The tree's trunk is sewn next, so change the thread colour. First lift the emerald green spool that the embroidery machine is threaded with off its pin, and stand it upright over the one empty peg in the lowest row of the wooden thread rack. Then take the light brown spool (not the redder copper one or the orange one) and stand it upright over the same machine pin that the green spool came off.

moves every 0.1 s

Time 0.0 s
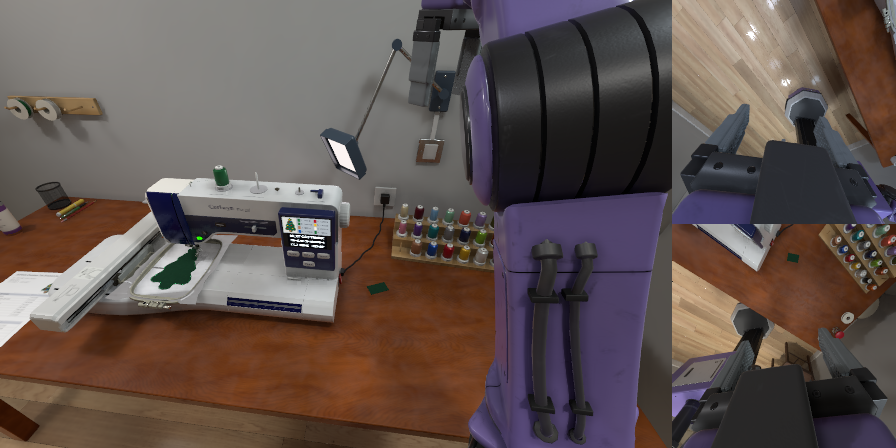C536 R542519361500600500580500561094e532507289 L356540268500600500579500561094e422515224

hold
R501500500
R503502501499499497500
R506505502499498493500
R510508504498496488500e497501503
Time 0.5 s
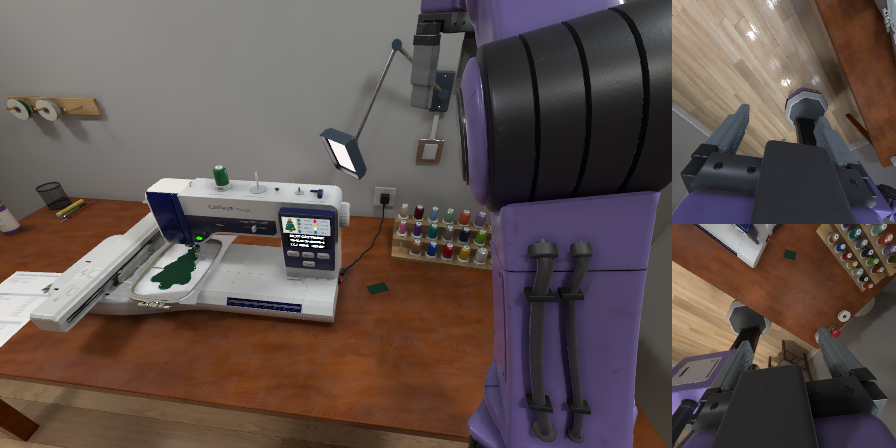C536 R543520361505600499579496562094e532507289 L356540268500600500579500561094e421515224

R515509506497495483500e497502503 L500500500
R520510508495492478500e497502506
R524509511494490472500e494504507
R526506515493487467500e492505508
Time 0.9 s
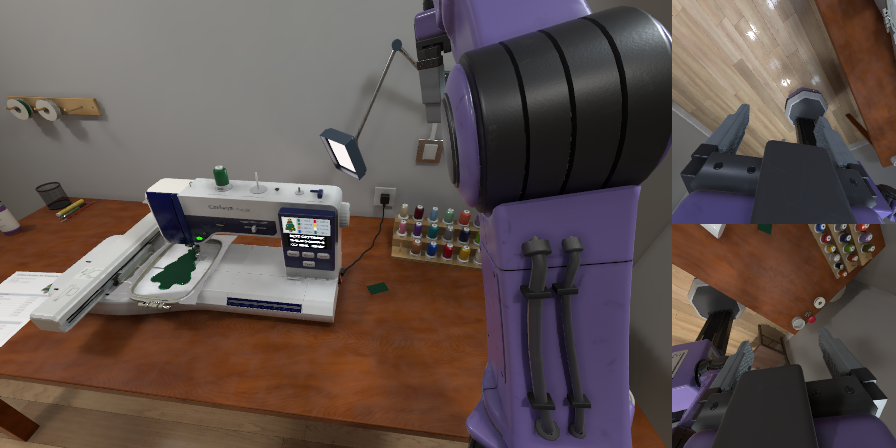C536 R550524364532595495569480570094e530508291 L356540268500600500579500561094e421515224

R525500521493483462500e491505508
R523492527492480458500e490506509
R516483535491476454500e489507510
R506474544491472450500e488508510
